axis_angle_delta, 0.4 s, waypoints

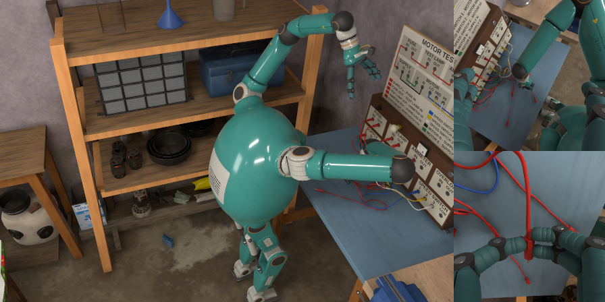R 359 -172 102, -3 21 -98, -100 2 4, 5, tips 0 -12 130, 12 10 130, -12 10 131. L 283 -175 612, 26 -46 -85, -93 -34 -11, 126, tips 0 75 145, 12 -74 147, -12 -74 147. Base. Camera -621 -1097 1350, 29 70 -66, 92 -38 0

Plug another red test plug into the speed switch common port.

right position: 5.3 -9.2 -0.1; rotation: 0.00 -0.02 -1.00 27.6; gripper: 0.0; thumb: 0.0 1.2 -0.8; index: 0.0 -0.8 -0.5; middle: 0.0 -1.1 -0.6
left position: 0.0 0.0 0.0
base: 0.0 0.0 0.0
